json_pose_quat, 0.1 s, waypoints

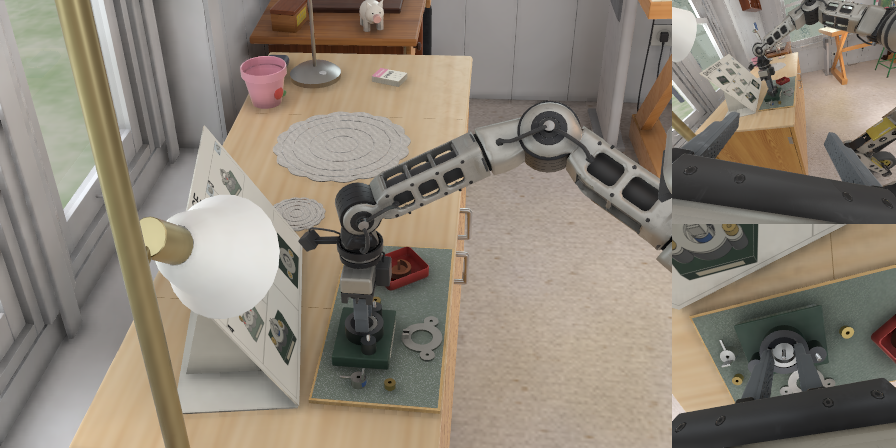R 539 -356 67, 0 0 -100, -12 -99 0, 27. L 425 202 253, 5 -96 -27, -90 7 -44, 110. Base. Camera 487 714 1015, 7 -81 -58, -100 -4 -5
{"right": {"position": [0.539, -0.356, 0.067], "rotation": [0.000, -0.998, 0.061, 0.000], "gripper": 0.027}, "left": {"position": [0.425, 0.202, 0.253], "rotation": [0.302, 0.435, -0.667, 0.524], "gripper": 0.110}, "base": [0.000, 0.000, 0.000]}

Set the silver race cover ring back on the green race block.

{"right": {"position": [0.529, -0.357, 0.077], "rotation": [0.000, -0.998, 0.061, -0.001]}, "left": {"position": [0.426, 0.202, 0.254]}}
